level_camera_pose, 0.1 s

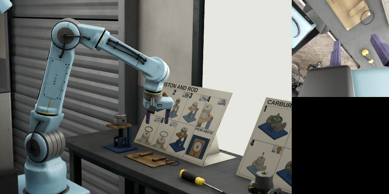R 15 386 1681, -11 97 22, 97 5 23, 59. Camera 563, 0 18 98, 100 -1 0
R504596670489597522597505523059

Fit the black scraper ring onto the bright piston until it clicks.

R508603670491598519593501538059
